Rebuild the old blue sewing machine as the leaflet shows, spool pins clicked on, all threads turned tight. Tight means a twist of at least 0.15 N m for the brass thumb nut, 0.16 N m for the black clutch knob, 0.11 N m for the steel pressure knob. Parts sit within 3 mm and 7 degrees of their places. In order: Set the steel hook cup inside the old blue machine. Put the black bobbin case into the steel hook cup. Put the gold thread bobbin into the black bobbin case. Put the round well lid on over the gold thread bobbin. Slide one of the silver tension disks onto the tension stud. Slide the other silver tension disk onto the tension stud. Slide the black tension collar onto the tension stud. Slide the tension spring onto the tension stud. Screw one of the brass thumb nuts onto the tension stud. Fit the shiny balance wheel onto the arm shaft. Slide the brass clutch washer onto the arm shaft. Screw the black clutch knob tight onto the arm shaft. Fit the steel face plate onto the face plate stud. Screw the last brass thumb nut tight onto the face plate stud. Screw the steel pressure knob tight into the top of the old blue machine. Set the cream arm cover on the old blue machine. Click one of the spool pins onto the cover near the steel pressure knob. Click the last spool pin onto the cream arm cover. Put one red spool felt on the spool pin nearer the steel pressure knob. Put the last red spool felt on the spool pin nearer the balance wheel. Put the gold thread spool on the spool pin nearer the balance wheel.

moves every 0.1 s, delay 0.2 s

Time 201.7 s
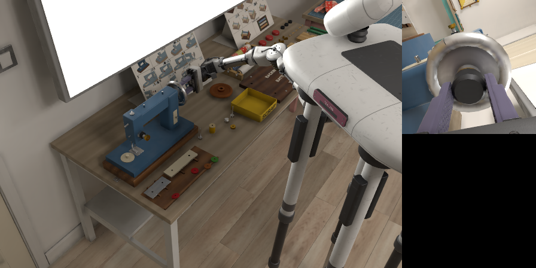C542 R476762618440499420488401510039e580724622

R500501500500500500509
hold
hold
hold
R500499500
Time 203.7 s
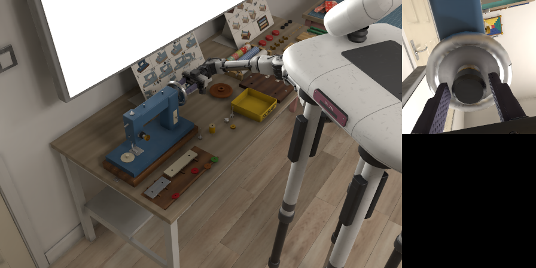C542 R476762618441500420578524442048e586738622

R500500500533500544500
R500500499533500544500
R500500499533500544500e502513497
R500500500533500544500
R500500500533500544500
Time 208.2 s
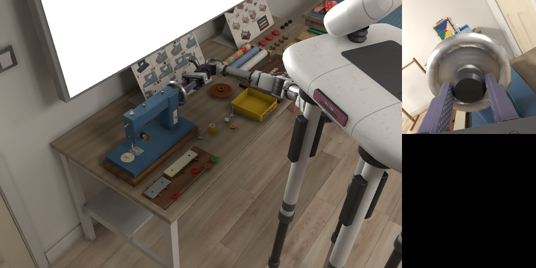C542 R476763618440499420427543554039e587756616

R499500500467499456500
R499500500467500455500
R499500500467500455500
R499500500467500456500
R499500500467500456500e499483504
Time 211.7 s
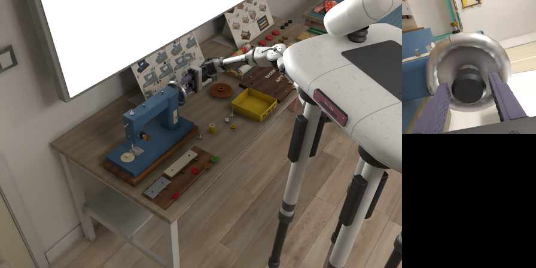C542 R476762618440499420506400497048e581725622

R500500500534500544500
R500500500533500544500
R500500501533500544500e506512499
R500500501533500544500
R500500500533500544500
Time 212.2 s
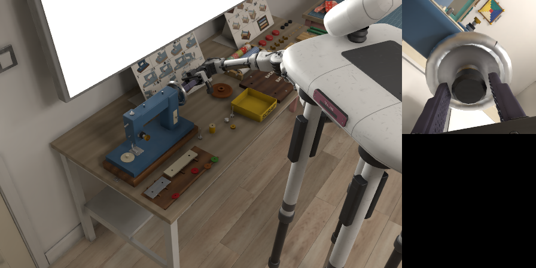C542 R476763618440499420571454447048e584732622

R500500500533500545500
R500500500533500545500
R500500500533500544500e502513498
R500500500533500544500
R500500499533500544500
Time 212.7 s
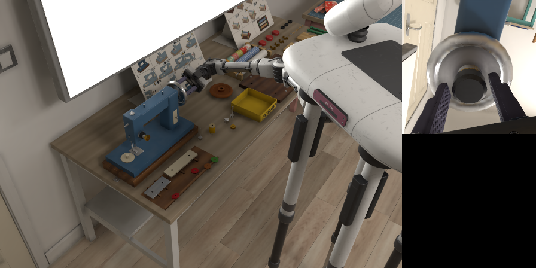C542 R476762618441499420568553449048e587741621

R500500499533500544500
R500500500533500544500
R500500500533500544500
R500500500533500545500e500513495
R500500500533500545500
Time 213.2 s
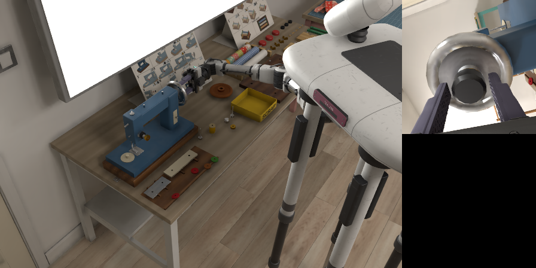C542 R476762618441500419499600500048e587748619

R500500500533500544500
R500500500533500544500
R500500500533500544500
R500501500533500544500e498510495
R500500500533500545500
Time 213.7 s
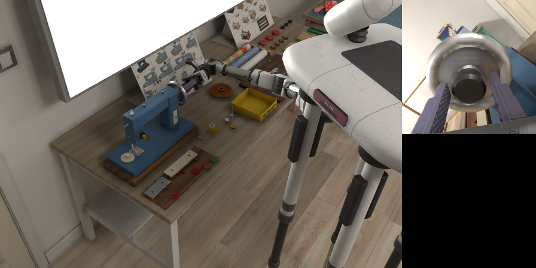C542 R476762618441500419430550551048e587756616

R500500500533500545500
R500500500533500544500
R500500500533500544500
R500500500533500544500
R500500500533500544500
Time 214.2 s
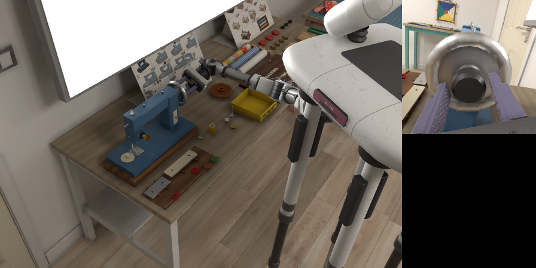C542 R476763618440500420430452552048e585762613

R500500499526500534500
R500500499513500517500
R500500500
hold
hold
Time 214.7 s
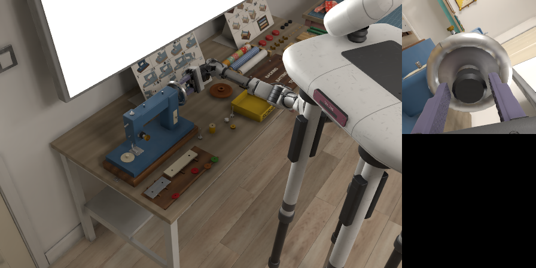C542 R476763618440500420479404516048e583766610

hold
R500500500500500500495
hold
hold
hold
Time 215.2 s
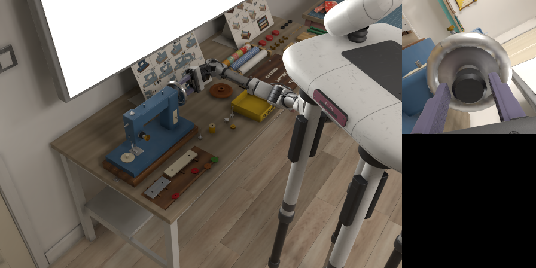C542 R476763618440500420479403516048e583766610

hold
R500500500500500500495
hold
R500500500500500500495
hold
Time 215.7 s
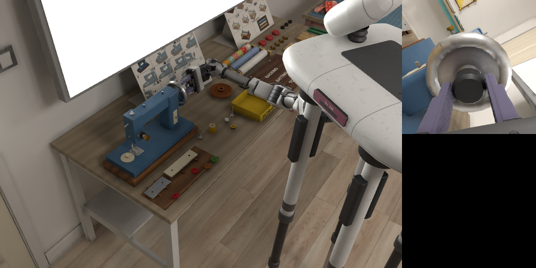C542 R476762618440499420479403516039e583766610

hold
R500500500494500492500e502495504
R500500500481500474500
R500500500471500461500
R500500500467500457500
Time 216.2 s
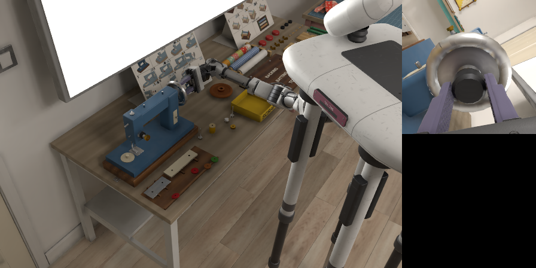C542 R476762618440500420475405519039e584765611

R500500500467500456500
R500500500467500455500
R500500500466500455500
R500500500467500456500e503487507
R500500500467500456500
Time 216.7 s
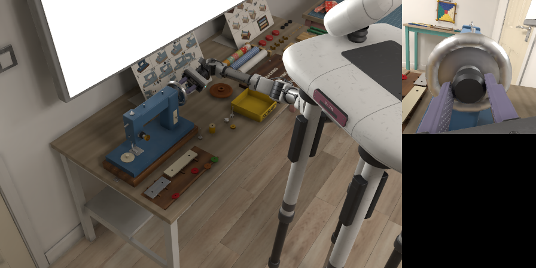C542 R476762618440500420423472557039e586761614

R500500500467500455500
R500500500467500455500
R500500500467500456500
R500500500467500456500e501484507
R500500500467500456500
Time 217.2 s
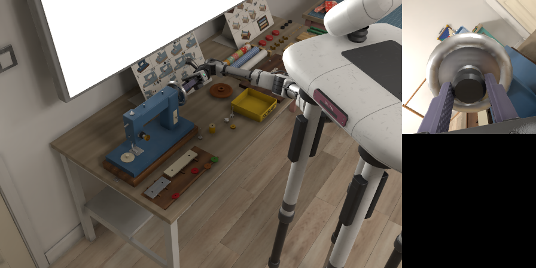C542 R476762618440500420441568543039e587754617

R500500500467500455500
R500500500467500455500
R500500500467500456500
R500500500467500456500
R500500500467500455500e495482505
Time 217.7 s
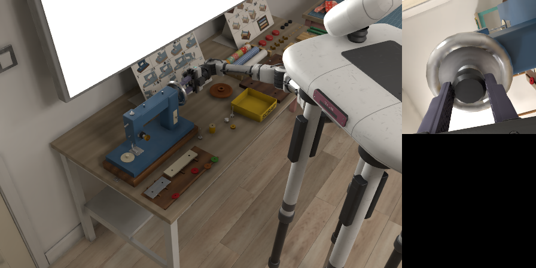C542 R476762618440499420524595481039e588745620

R500500500467500455500
R500500500467500456500
R500500500467500456500
R500500500467500456500e495482502
R500500500467500456500
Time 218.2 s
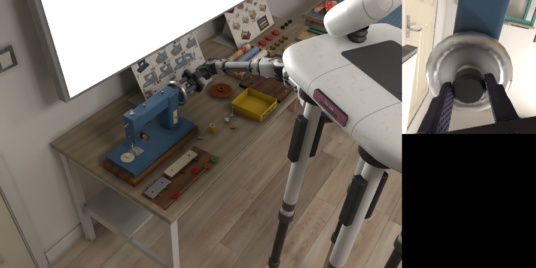C542 R476762618440499420578523442039e586737622

R500500500467500455500
R500500500467500455500
R500500500467500456500
R500500500467500456500
R500500500467500456500e491484499
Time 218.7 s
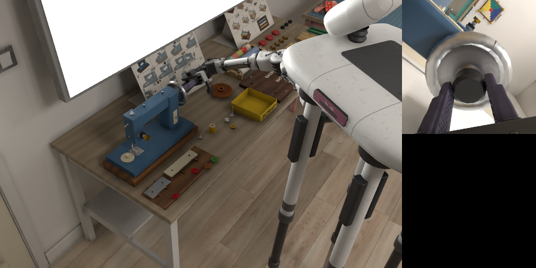C542 R476762618440500420562436455039e584730622

R500501500466500455500
R500500500473500464500
R500500500486500481500
hold
hold
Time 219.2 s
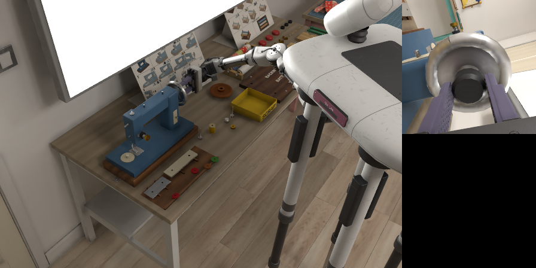C542 R476762618440499420492401507039e580723622

hold
R500500500500500500510
R500500500500500500509
hold
hold
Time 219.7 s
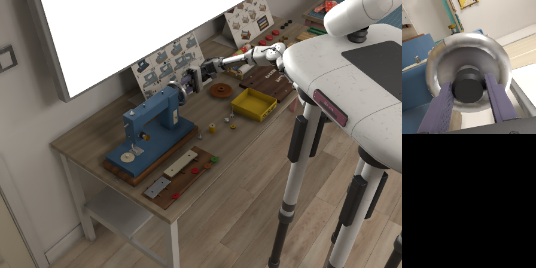C542 R476762618440499420487401510039e580723622

R500501500507500510500
R500501500520500527500
R500500500530500539500
R500499500533500543500e507509501
R500500500533500544500
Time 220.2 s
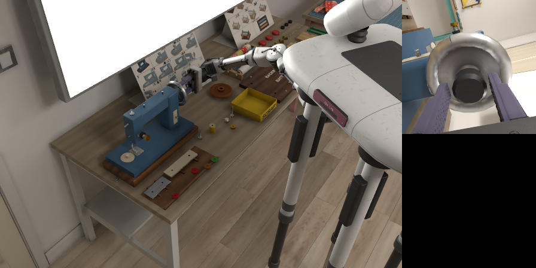C542 R476763618440499420506400497048e581725622

R500500500533500544500
R500500500533500544500
R500500501533500544500e506513499
R500500500533500544500
R500500500533500543500
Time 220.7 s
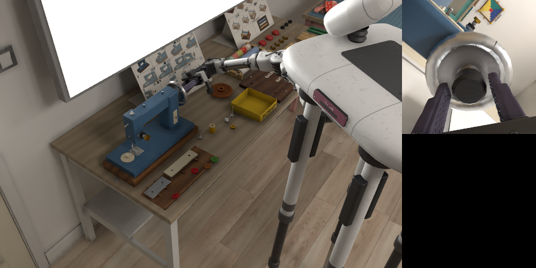C542 R476763618440499420571453448048e584732622

R500500500532500543500
R500500500532500544500
R500500500533500544500e502513498
R500500500533500544500
R500500500533500544500
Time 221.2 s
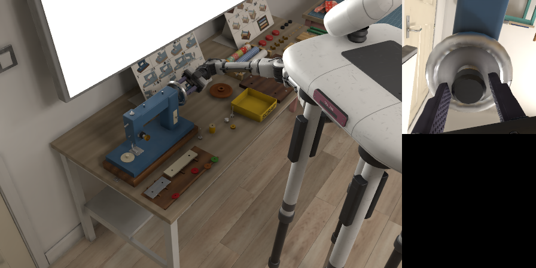C542 R476762618441499420569550448048e587741621

R500501500533500544500
R500500500532500543500
R500500500532500543500e501512496
R500500500525500534500
R500500500513500517500
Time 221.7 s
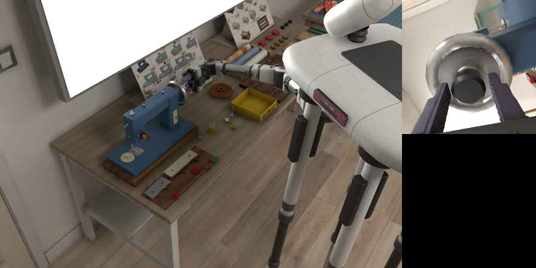C542 R476763618441499420502600498048e587748619

hold
hold
hold
R500500500499500500495
hold
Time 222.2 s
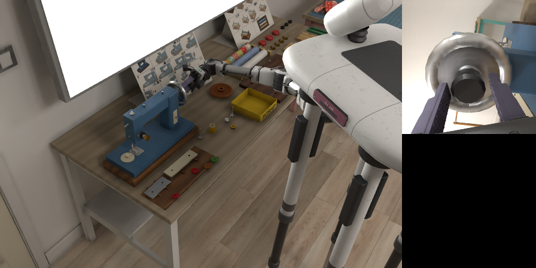C542 R476763618441500420471593521048e588751619

R500500500500500500500
hold
hold
R500500500500500500495
hold
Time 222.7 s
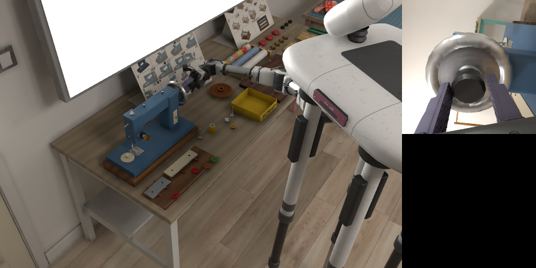C542 R476763618441499420471593521043e588751619

R500500500500500500495
hold
hold
R500500500498500497500
R500500500487500483500
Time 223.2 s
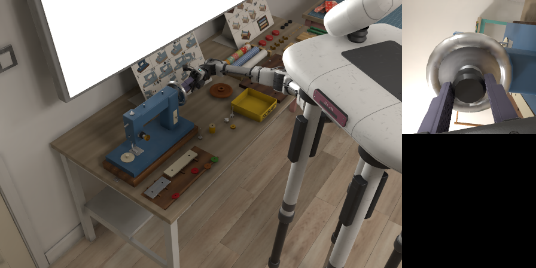C542 R476762618441499420471593521038e588751619

R499500500475500467500
R499500500470500459500
R499500500469500458500
R500500500469500458500e500484504
R500500500469500458500
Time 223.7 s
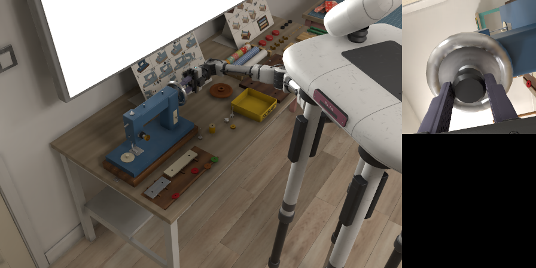C542 R476762618441499420511599491038e588747620

R499500500469500458500
R499500499469500458500
R499501499469500458500e495483503
R500501500469500458500
R500501500469500458500
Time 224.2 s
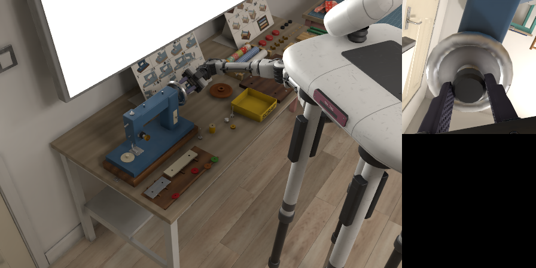C542 R476762618440499420572544446038e587740622

R500500499468499457500
R499500499467500457500
R499500500470500460500e493485500
R499500500481500474500
hold
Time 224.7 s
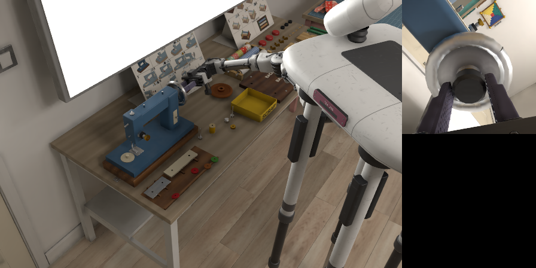C542 R476763618440499420570452448040e584732622

hold
hold
hold
hold
R500500500488500485500
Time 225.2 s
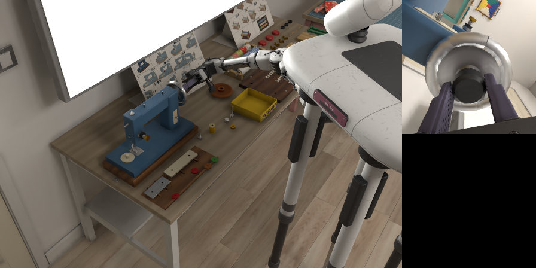C542 R476762618440500420557430458038e583729622

R500500500477500470500
R500500500473500464500
R499500500474500466505
R499500500484500478500
hold
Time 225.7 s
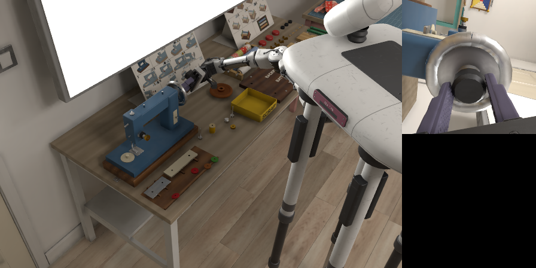C542 R476762618440499420529406479040e582727622

R500501500498500498505
hold
hold
hold
hold
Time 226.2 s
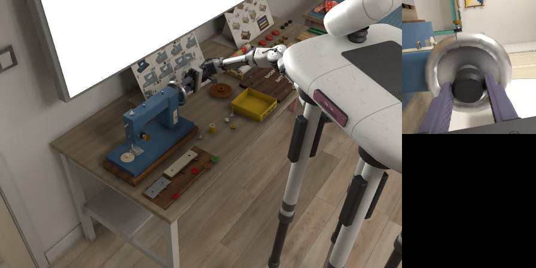C542 R475762618440499420510401493039e581725622

hold
hold
hold
hold
hold
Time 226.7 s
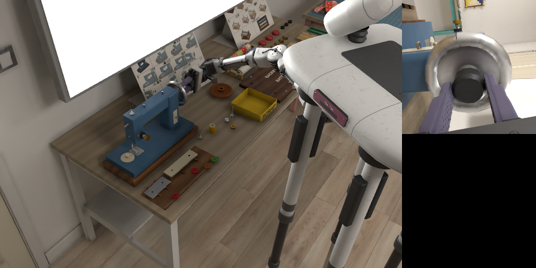C542 R475762618440499420510401493038e581725622

hold
hold
hold
hold
hold
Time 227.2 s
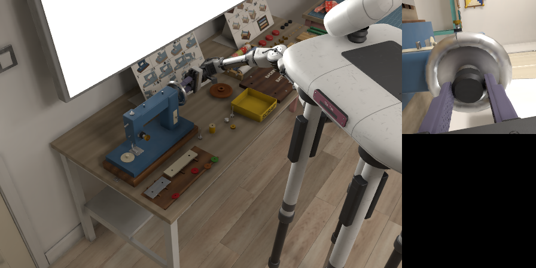C542 R475762618440499420510401493038e581725622

hold
hold
hold
hold
hold
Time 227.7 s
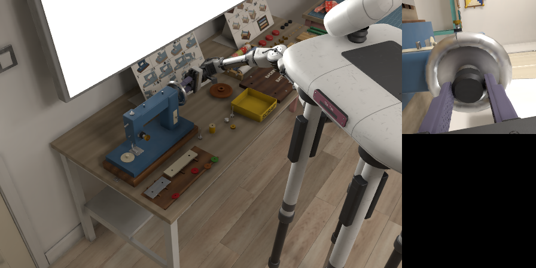C542 R475762618440499420510401493038e581725622

hold
hold
hold
hold
hold
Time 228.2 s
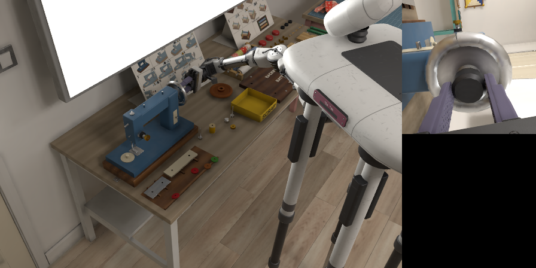C542 R475762618440499420510401493038e581725622

hold
R500500500500500499510
hold
hold
hold
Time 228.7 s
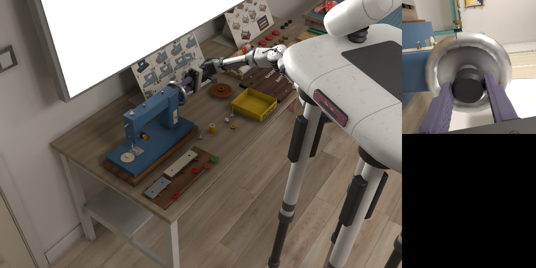C542 R475762618440499420510401493038e581725622

hold
R500500500
hold
hold
hold
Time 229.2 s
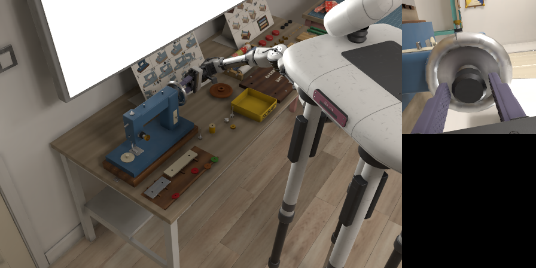C542 R475763618440500420509401493048e581725622

R505498506
R510494511501501501514e505493502
R513481510505504504500
R513467504509507506500
R513458498512508507500
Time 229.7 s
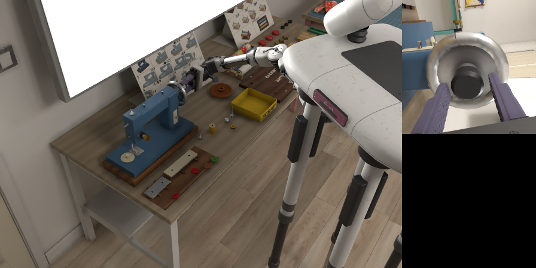C542 R477761620440500420510401493048e582724623

R511455493514509507500
R507457485514509507500
R502461476515509508500e535461492
R496470465515509507500e529467491
R492479456515509506500e523477492
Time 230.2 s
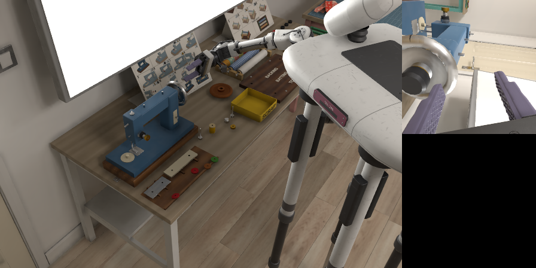C542 R483741618428508431519407469062e603703623

R489489451515509506500e517489495
R486497450515508505500
R484502450515508504500
R484505450516509504500
R484507451516509503500
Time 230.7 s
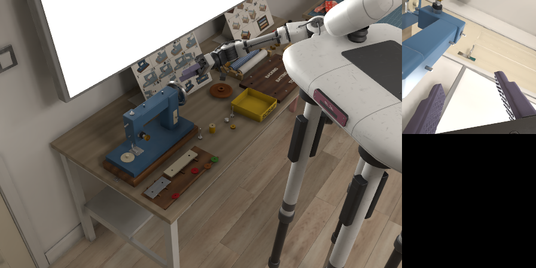C542 R479731594416516448522422441062e614693620

R483507452516509502500
R482507452517509501500
R483506452518508500500e457508502
R484506452518507498500
R484507452517505495500
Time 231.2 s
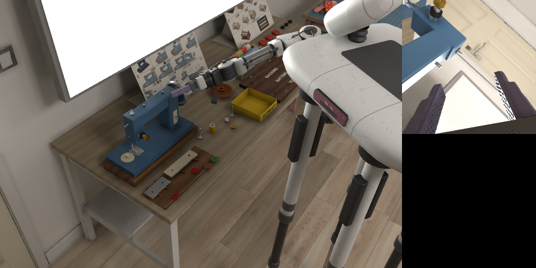C542 R470735567409525468514445418062e605705624

R485512453517502493500
R486515456517500492500
R488519460516498490500e447481475
R490522464514496489500e454496478
R492526470513494488500e462505483
